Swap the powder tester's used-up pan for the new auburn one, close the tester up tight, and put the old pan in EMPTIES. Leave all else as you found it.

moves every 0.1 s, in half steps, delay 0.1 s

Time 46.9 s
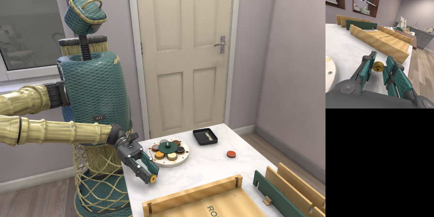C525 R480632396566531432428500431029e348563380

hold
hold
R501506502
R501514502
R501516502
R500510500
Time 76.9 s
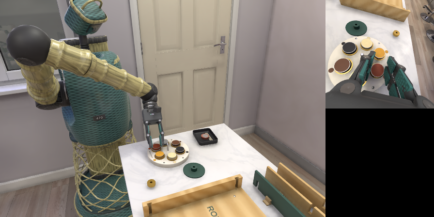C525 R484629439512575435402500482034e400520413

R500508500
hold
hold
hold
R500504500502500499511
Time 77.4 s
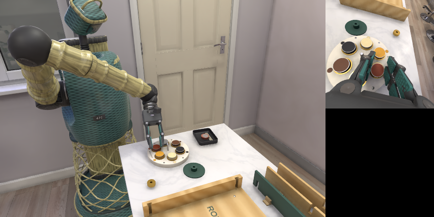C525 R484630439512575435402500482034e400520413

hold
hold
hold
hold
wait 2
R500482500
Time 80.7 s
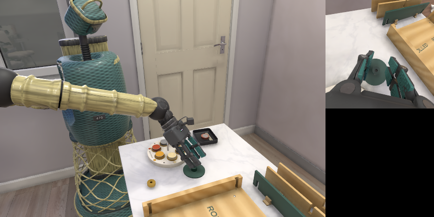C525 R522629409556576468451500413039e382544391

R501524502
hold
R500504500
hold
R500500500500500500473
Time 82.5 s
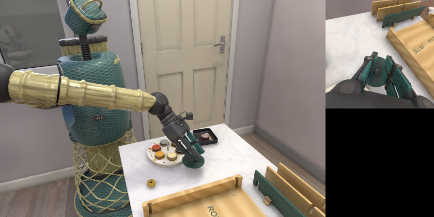C525 R521621410557576468451500413023e381540393

R454464554500496500500
R443480568500494500500
R434490577500492500500
R433496579501492502500
R441500569501494502500
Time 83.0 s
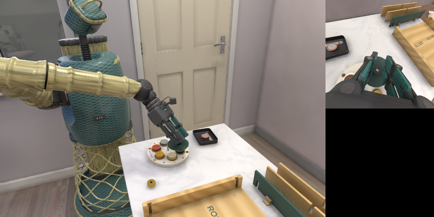C525 R506614427559576471455500410023e371531395

R454506554501496502500
R473514532
R489518514500498500500
R499516503
R500510500
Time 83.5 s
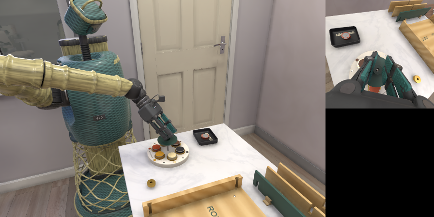C525 R498617437559576472458500409023e368529395

hold
hold
hold
R501506502
R501512502
R500516500
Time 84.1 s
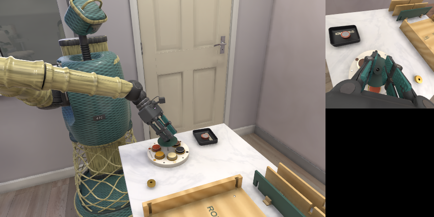C525 R498618438559576472458500409023e368530395

R500514500
hold
hold
hold
R501514502
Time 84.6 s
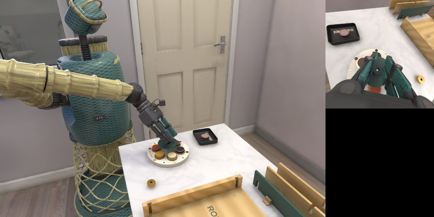C525 R498621437559576472458499409023e369532394

R501526502
R500528500
R500530500503500501500e508526488
R501524502
hold
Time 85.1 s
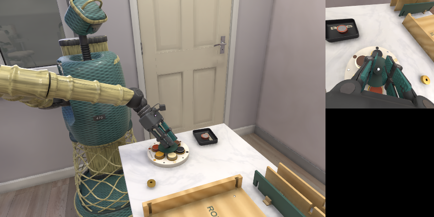C525 R498627437559576473458500409023e371535393

hold
R501500502500500500517
hold
hold
hold
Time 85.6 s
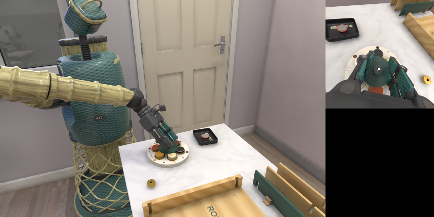C525 R498627438559576472458500409040e371536392

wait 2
R500482500
R499464498501498502512
R497450493496492506500
R492450484491484513500
R488468468484470523500
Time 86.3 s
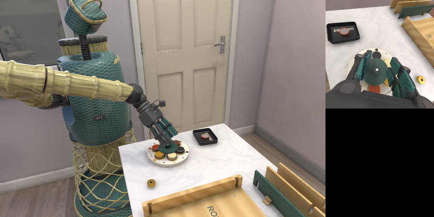C525 R498620437558577473461498408052e368531394

R484488455480456533500
R481500449479450536500e480468518
R483502453480450533500
R483502453482448533500
R481504449485446533500
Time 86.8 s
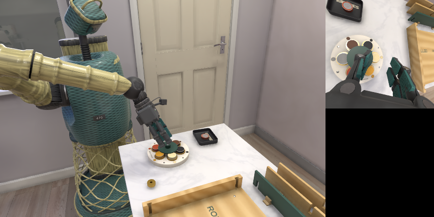C525 R493616426545587479502476403052e362522399

R480506447486444533500
R481506449488440532500
R480506447491438533500
R479504446493436532500
R479504444495432531500
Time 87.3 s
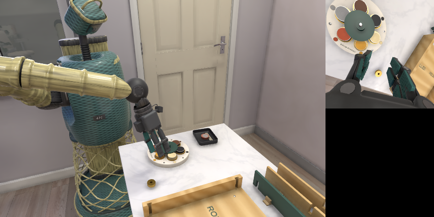C525 R488617411526596489559475423052e359529394

R478506442498430529500
R477508440502430528500
R480518447503436525500
R488532464504454518500e518524492
R493542481502474510500
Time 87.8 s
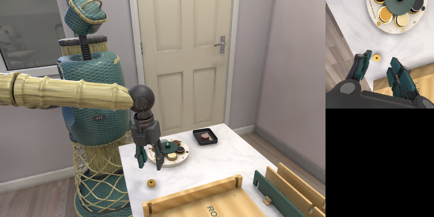C525 R481620396505600498597495475052e361541388

R497538493500490504500
R499530498
R502516499498500501500
R501508502
hold
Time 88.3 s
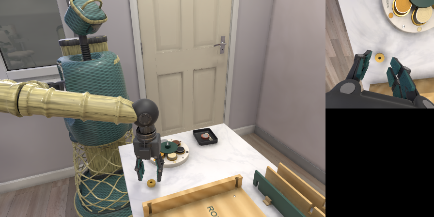C525 R481629393500600500599500487052e363545387

hold
hold
R500508500500500500490
R500520500
R499530503
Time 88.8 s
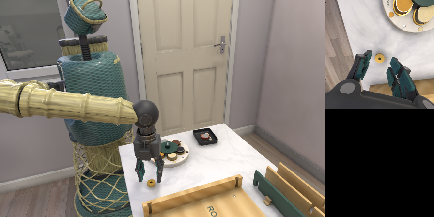C525 R481630393500600500599500487044e364545387

R499534503500498500500
R499530503
R499524503
hold
R500502500
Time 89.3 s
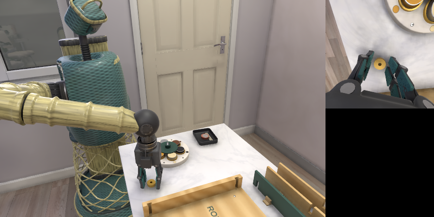C525 R480638394500600500599500488042e364549386

hold
R500500500500500500476
hold
hold
hold
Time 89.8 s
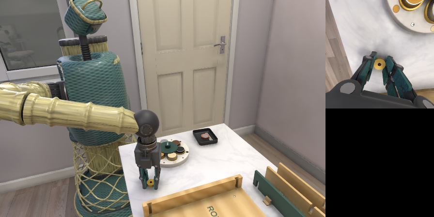C525 R480638394500600500599500488027e364549385

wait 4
R500484500
R501464502
R502442504499498498500
R503430507500492500500
R507432519500476500500
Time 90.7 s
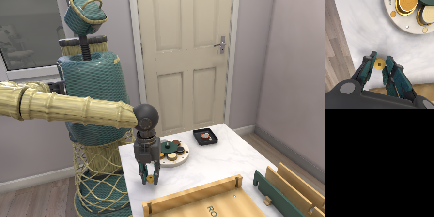C525 R480631394500600500599500488027e363546387

R513446534500460500500
R519466551501438502500
R526482565501420502500
R528494575500410500500
R530496579500406500500
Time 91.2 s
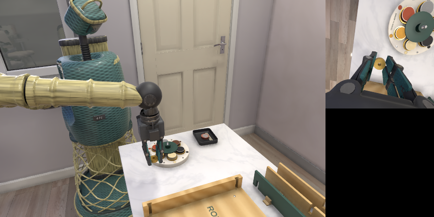C525 R485619405500600500594500534027e367543388

R528496580501404502500
R529498577501404502500
R530498579502404499500
R529498577502406499500
R524502566500420500500
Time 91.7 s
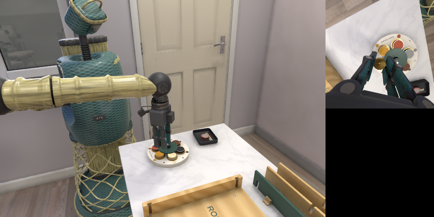C525 R493618426500600500531500595027e379549388

R519508551500440500500
R511514528500464500500
R503518512500484500500
R502516504
R500510500
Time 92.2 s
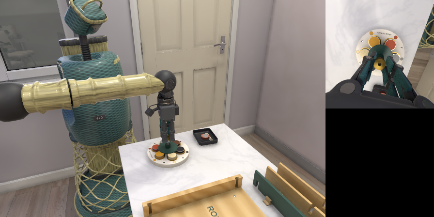C525 R497620438500600500483500599027e387554389

R500504500
hold
hold
R498506501
R496512500
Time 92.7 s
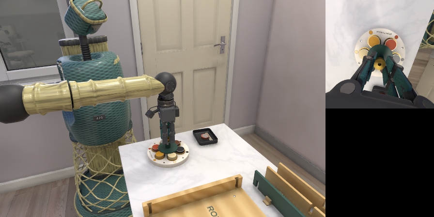C525 R497622438500600500483500598027e388555389

R496514500
R498514501
hold
R500504500
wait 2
R500504500500542500500
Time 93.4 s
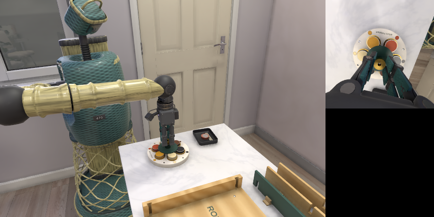C525 R496624438500600500483500599027e387556388

R500504500500586500500
R500504500500602500500
R500504500500604500500
R500504500500606500500
R500504500500606500500
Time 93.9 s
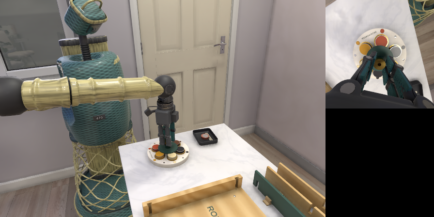C525 R497624438500600500550500586027e387549391

R500504500500608500500
R499504498500608500500
R499504498499608498500e501448526
R499504498499610498500
R499504498499610498500
